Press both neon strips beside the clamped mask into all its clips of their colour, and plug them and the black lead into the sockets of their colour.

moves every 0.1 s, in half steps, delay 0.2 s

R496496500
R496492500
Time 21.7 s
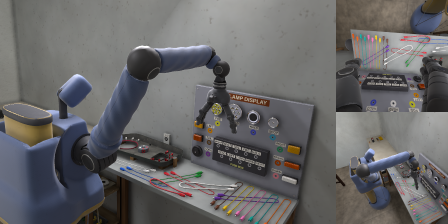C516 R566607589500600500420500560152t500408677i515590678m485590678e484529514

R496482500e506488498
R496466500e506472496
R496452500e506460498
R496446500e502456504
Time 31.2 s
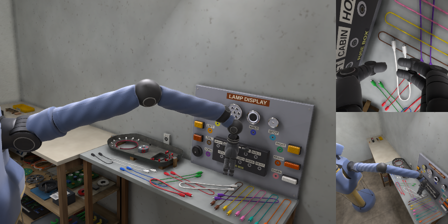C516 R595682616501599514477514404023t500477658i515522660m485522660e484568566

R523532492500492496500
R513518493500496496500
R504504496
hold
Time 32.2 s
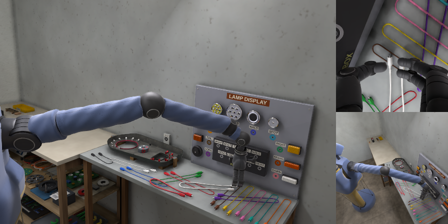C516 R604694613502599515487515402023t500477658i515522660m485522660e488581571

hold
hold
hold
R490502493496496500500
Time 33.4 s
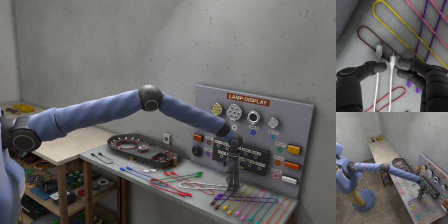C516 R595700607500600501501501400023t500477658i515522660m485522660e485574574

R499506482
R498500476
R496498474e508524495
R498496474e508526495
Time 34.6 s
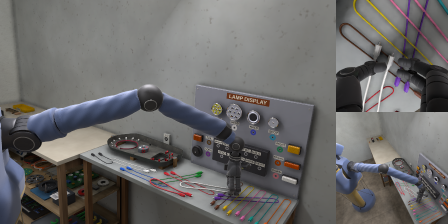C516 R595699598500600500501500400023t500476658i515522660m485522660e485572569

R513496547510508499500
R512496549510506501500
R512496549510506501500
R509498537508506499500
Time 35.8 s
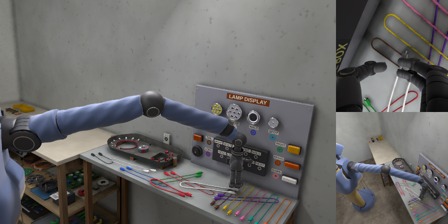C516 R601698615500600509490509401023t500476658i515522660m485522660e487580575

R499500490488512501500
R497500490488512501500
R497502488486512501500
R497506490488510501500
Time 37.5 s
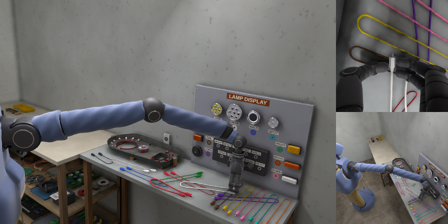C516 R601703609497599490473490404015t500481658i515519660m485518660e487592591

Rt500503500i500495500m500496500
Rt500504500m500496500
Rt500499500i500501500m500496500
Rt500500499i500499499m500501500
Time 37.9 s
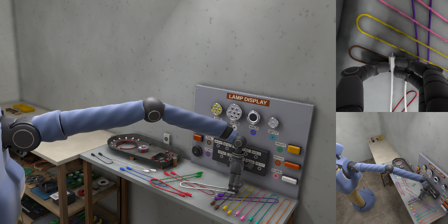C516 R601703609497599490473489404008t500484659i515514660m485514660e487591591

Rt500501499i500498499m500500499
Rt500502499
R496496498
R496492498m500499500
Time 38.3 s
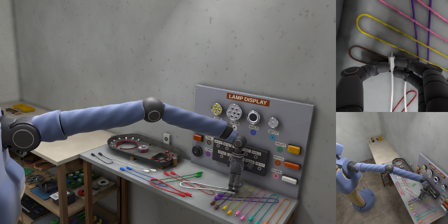C516 R601703609497599490473489404007t500484658i515514660m485513660e487592591

R496488498
R494486498
hold
hold
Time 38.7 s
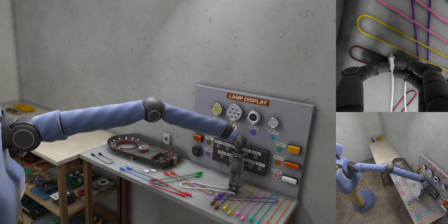C516 R601702609497599490473489404006t500484659i515513660m485513660e487591591

R496496500
hold
R496494498t500502499i500497499m500498500
R494486498t500507497i500494497m500495498
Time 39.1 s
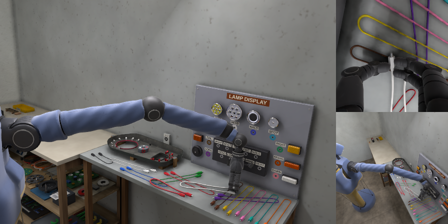C516 R601701609497599490473489404006t500484659i515513660m485513660e487590591

R490476499t500507496
R486462501t500508496i500492496m500494497
R484454501m500493497
R486460501t500509495
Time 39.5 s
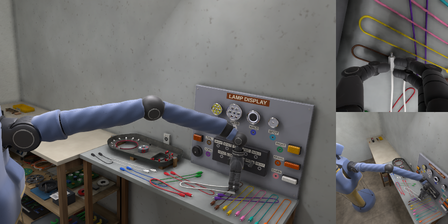C516 R601699609497599490473489404006t500485659i515513660m485513660e487588590

R490472499i500491495m500493496
R494486500
Rt500510495i500490495m500492496
hold
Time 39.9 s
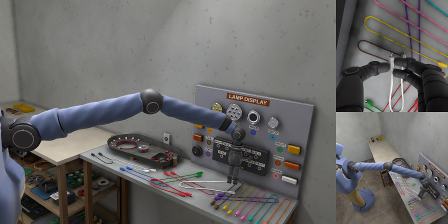C516 R599692609497599490473490404005t500485659i515513660m485512660e485581589

Rt500511494i500489494m500491495
hold
Rt500512493
hold
R494496498t500513492i500488493m500490494
hold
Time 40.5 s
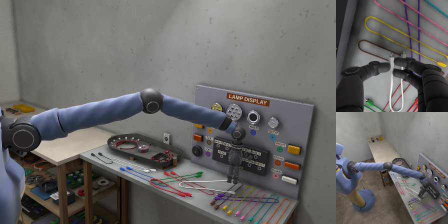C516 R599691609497599490473489404005t500485659i515513661m485512660e485581589

hold
R496496498t500513491i500486492m500489493
hold
Rt500514491m500488493
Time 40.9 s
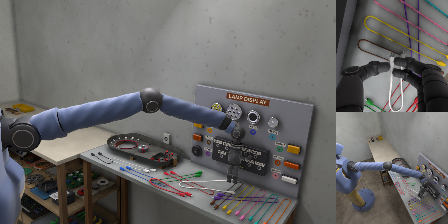C516 R598691609497599490473489404005t500485659i515513661m485512660e485580589

hold
Rt500515490i500485491m500487492
hold
hold
Rt500516489i500484490m500486491
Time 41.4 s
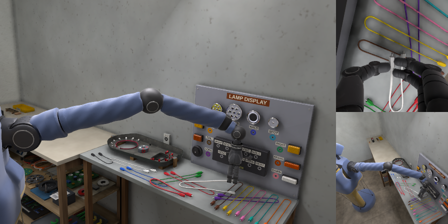C516 R598691609497599490473489404005t500485659i515513661m485512660e485580589

hold
R494492500
R488480499500498498500
R478462500502496494500
R464438501503494492500
R452418500503494490500e478422450
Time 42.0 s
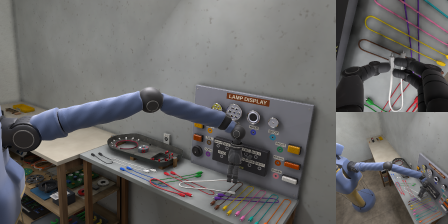C516 R598690609497599490473489404005t500485659i515513660m485512660e485578588

R446406500503492488500
R444402500505490486500
R444400500503490486500
R444400500503492488500
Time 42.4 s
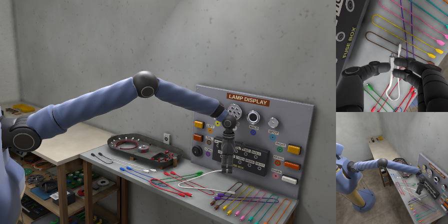C516 R589674610506599492477494403005t500485659i515513660m485512660e478556574

R444400502503490488500
R450398500503490486500
R460394495503490482500
R473392492504488478500e449446452
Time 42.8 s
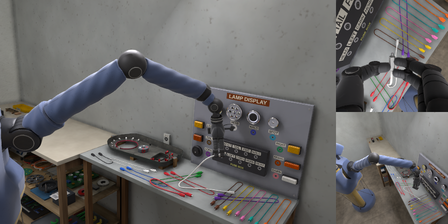C516 R577653610518598495484498401005t500485659i515513660m485512660e465533560

R485390487504488476500e451452452
R495396486504488476500e453458456
R499410488502490478500e460468467
R499424490501492480500e470478472
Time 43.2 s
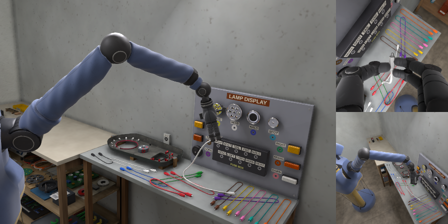C516 R572630609534594499493502400005t500485659i515513660m485512660e451518548

R501428490501492480500e492502447
R499428488501492480500e516534417
R501426486501492482500e529552410
R503424486501492480500e530554420
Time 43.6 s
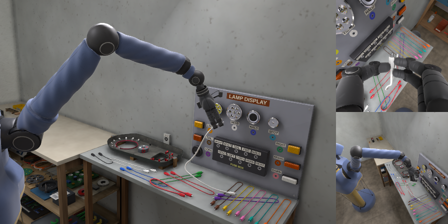C516 R572612607549587503500503400005t500485659i515513660m485512660e442512537

R511412489500494478500e525550434
R519400489500494476500e524548448
R531398490500494476500e533554460
R541398491500494478500e544562473
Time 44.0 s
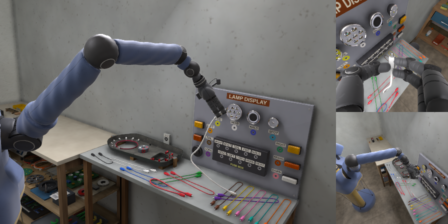C516 R574595604561579507507504400005t500485659i515513660m485512660e446522517

R545400491502496478500e549568484
R547402491502496478500e542556495
R545402491500496478500e536544505
R534404495499496480500e523522510
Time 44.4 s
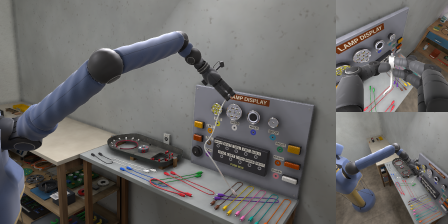C516 R583572601573567511512503401005t500485659i515513660m485512660e452534509

R508420505497492486500e512510507
R475436518497486492500e514518501
R433460533494478502500e509518491
R403480543493472510500
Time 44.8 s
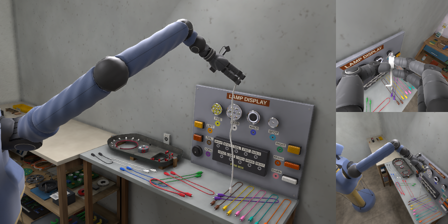C516 R590553600580558514517500401005t500485659i515513660m485512660e456538508

R386488550493470512500e483488485
R378492551493468514500e477484486
R374494553493466514500
R374494553495464514500
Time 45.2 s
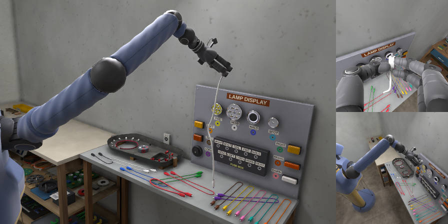C516 R572548608574562526535497407005t500485659i515513660m485512660e453538504

R376496553497464512500
R376498553499462510500
R376496553499462510500t500516490i500483489
R376496553501462508500e517524493
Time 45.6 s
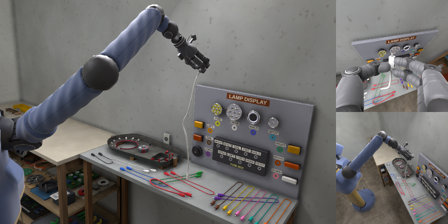C516 R545547620561568540558497419005t500485659i515513660m485512660e449537499

R374496553504462506500e523532492
R374498553504462506500e524534496
R374498553506462504500e528538500
R374498555508462503500
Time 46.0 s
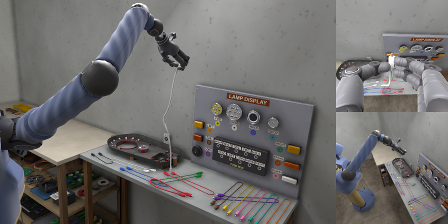C516 R518546631545570556578500437005t500485659i515513660m485512660e450541495

R374498553510462501500
R374498553510464499500
R374498553512464499500
R374498555514464499500
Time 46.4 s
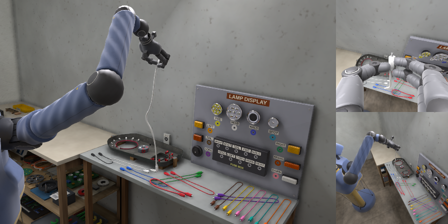C516 R491546643528567569592502460005t500485659i515513660m485512660e455549494

R378500553514466497500
R388502552514470497500e551558540
R402506547512478497500e556558552
R421508542508484499500e544542549
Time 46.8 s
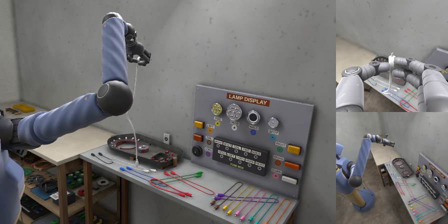C516 R464546654512559580599501484004t500485659i515513660m485512660e463558498

R437510537504490500500
R449512532
R460510527
R466510524
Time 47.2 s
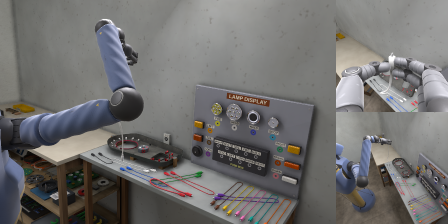C516 R447547664504554584600500496004t500485659i515513660m485512660e470564507

R475508516
R483502511
hold
hold
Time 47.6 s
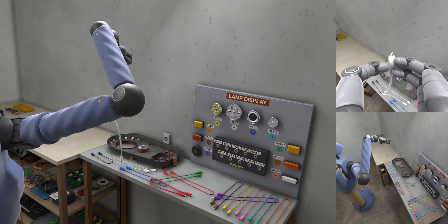C516 R440550669503553584600500496004t500485659i515513660m485512660e471562511

hold
hold
hold
R498500502
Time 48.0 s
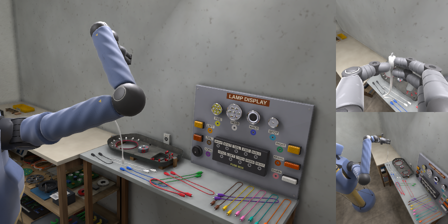C516 R440550669503553585600500496004t500485659i515513660m485512660e471561512

hold
hold
R496498500
hold
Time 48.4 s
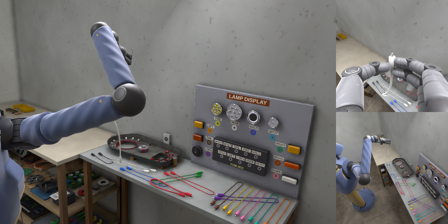C516 R440550670503553585600500496004t500485659i515513660m485512660e472562512

hold
hold
hold
hold
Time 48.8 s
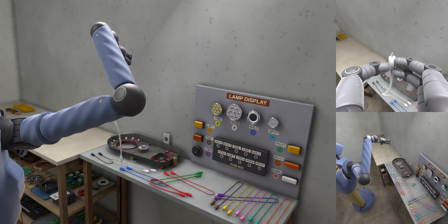C516 R440550670503553585600500496004t500485659i515513660m485512660e472562512

hold
hold
hold
hold
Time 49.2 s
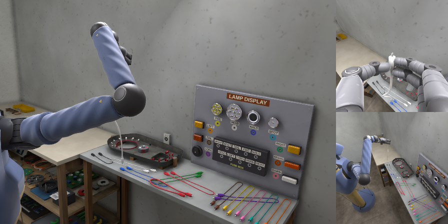C516 R440550670503553585600500496004t500485659i515513660m485512660e472562512

hold
hold
hold
Rm500485490
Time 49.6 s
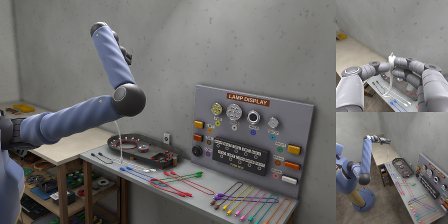C516 R440550670503553585600500496004t500485659i515513660m485512660e472562512

hold
hold
hold
hold
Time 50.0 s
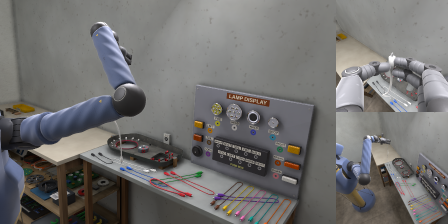C516 R440550670503553585600500496004t500485659i515513660m485512660e472562512

hold
hold
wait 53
R494500502
R488502503
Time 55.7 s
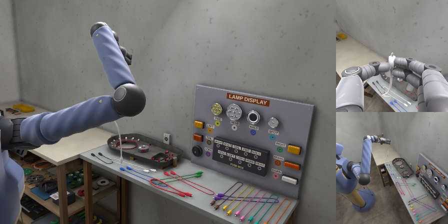C516 R440550670503553585600500496004t500485659i515513660m485512660e472562512

R481506509t500516491
R475510512
R475516516
R477522518498500500500
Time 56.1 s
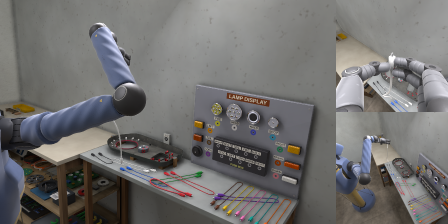C516 R437552671503553585600500496004t500485659i515513660m485512660e472561513

R482532523494500500500
R488538529494502502500
R491544541494504502500
R492552556492506499500
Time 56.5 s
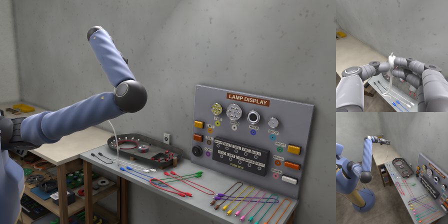C516 R433558675503556583600500496004t500485659i515513660m485512660e472559517

R489558567492508499500
R488560575494510502500
R488560577494512502500
R490556576494514500500e511488595
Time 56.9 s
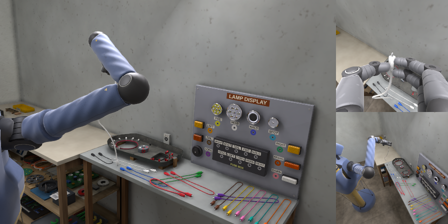C516 R432570688507560579600500491004t500485659i515513660m485512660e473554528

R491552568496514500500
R493552562496516502500
R496548554494518502500
R496546548494520502500
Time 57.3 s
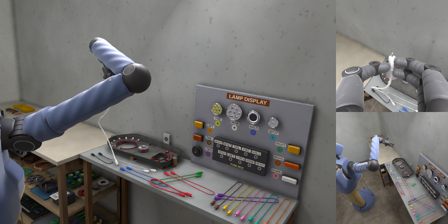C516 R431584705515564575598500480004t500485659i515513660m485512660e474548548

R497546542496522502500
R499548540496524504500
R501546538496524504500
R499546536496524502500e472474578
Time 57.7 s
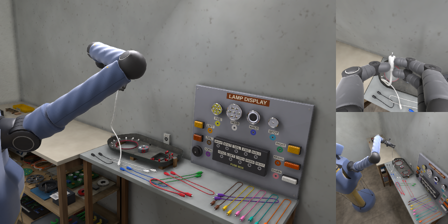C516 R431595716525568569594501465004t500485659i515513660m485512660e468537564

R499546536496524500500e476484586
R499546538498526500500e469482588
R499548538500526500500e457474587
R499544536500524500500e452474583
